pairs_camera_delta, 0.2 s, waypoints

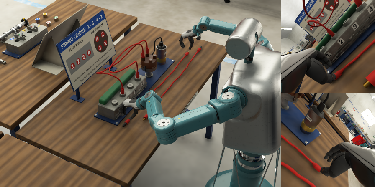R 292 -296 2706, 5 73 68, -87 -31 39, 27, tips 15 26 124, 23 68 125, 7 68 125. L -68 114 2228, -22 74 64, 85 47 -25, 27, tips 15 -26 124, 24 -68 125, 7 -68 125. Base. Camera 2339, -1 -78 -63

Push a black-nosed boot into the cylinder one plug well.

R: position x=+2 y=+24 z=+19 grip=+1 thumb thumb_x=+0 thumb_y=+0 thumb_z=+0 | L: position x=+1 y=+24 z=+19 rotation rx=+0.6 ry=-0.1 rz=+0.2 grip=+1 thumb thumb_x=+1 thumb_y=+0 thumb_z=+0 index index_x=+1 index_y=+0 index_z=+0 middle middle_x=+0 middle_y=+0 middle_z=+0 | base forward=+0 left=+1 turn_left=+0.0
